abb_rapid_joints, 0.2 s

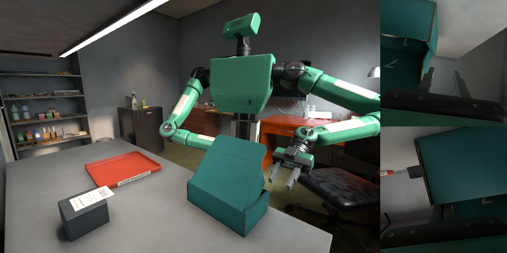R joints 43 11 -101 101 -42 -113 100, 504 -4 102, 96 -28 -7, 29 96 1, 2. L joints 26 65 -59 126 -7 -40 72, 551 256 139, 85 -27 -44, 31 95 1, 41. Torso joints 689. Base. Camera 1099 256 429, -84 -48 -23, -49 87 -2
T_ROB_R: MoveAbsJ [43.3,11.4,-100.6,101.3,-41.9,-113.5,100.0], vmax, fine, tool0;
T_ROB_R: g_MoveTo 2.2;
T_ROB_L: MoveAbsJ [25.7,65.2,-59.4,125.8,-7.5,-40.3,72.5], vmax, fine, tool0;
T_ROB_L: g_MoveTo 40.8;
Set_torso [689.1];
Set_base [0.0,0.0,0.0];

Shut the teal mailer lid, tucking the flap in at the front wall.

T_ROB_R: MoveAbsJ [43.2,11.5,-100.4,101.4,-41.6,-113.3,100.2], vmax, fine, tool0;
T_ROB_R: g_MoveTo 0.0;
T_ROB_L: MoveAbsJ [42.3,66.7,-66.5,125.1,23.6,-44.4,53.3], vmax, fine, tool0;
T_ROB_L: g_MoveTo 50.8;
Set_base [-0.1,0.1,0.0];
